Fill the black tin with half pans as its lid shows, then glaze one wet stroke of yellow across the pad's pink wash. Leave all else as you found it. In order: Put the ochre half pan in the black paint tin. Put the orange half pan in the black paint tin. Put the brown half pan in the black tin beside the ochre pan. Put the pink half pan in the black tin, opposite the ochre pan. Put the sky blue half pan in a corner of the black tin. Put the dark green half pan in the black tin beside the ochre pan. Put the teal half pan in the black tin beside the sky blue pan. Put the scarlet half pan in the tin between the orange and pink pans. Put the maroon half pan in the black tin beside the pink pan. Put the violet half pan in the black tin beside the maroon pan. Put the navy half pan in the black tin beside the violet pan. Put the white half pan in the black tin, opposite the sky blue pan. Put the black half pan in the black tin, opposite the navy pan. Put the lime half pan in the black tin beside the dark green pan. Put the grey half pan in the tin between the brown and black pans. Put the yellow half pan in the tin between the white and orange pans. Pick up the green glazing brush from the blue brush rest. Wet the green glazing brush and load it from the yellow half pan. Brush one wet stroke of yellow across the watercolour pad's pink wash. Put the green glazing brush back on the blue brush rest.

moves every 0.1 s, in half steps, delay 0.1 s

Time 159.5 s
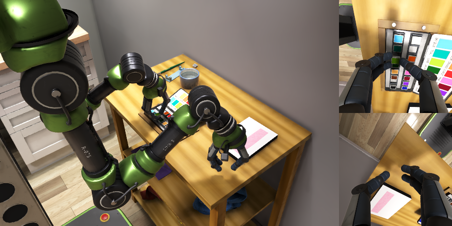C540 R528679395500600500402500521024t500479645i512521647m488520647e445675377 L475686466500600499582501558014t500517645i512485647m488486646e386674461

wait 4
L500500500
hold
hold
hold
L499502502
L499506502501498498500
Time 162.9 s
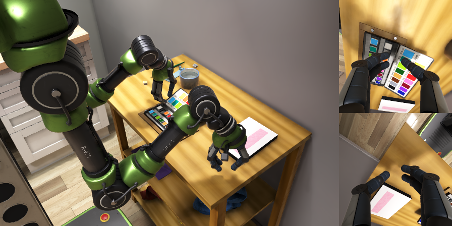C540 R528679395500600500402500521024t500479645i512521647m488520647e445675377 L485678486503600497560501580025t500521646i512479647m488480647e401669466

L548470605498454492500
L547470604498454492500
L547472604499454493500
L547476604499456493500
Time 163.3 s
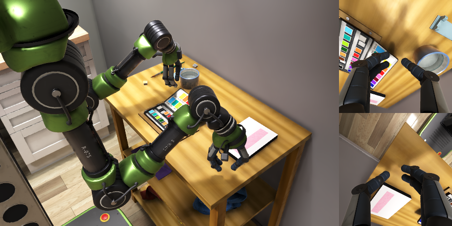C540 R528679395500600500402500521024t500479645i512521647m488520647e445675377 L494673505508600496536501593025t500521646i512479647m488480647e412664473

L547480604499456493500
L548484602499456493500
L546488601499456493500
L545494599502456492500
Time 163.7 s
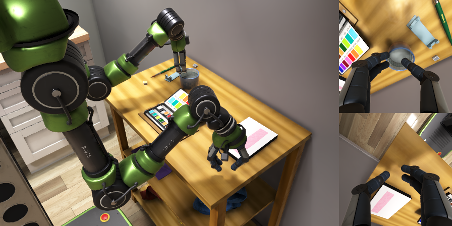C540 R528679395500600500402500521024t500479645i512521647m488520647e445675377 L503670523513599498510501600025t500521646i512479647m488480647e422656481

L544504596502454492500
L544520591502454492500
L544534587502456492500
L540548578504460493500
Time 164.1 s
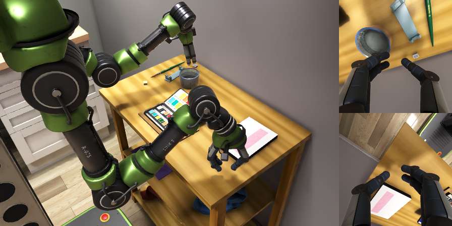C540 R528679395500600500402500521024t500479645i512521647m488520647e445675377 L511673539517599502482501598025t500521646i512479647m488480647e430647489

L535554566504464493500
L525550547503470495500
L516540533502478496500
L507528517
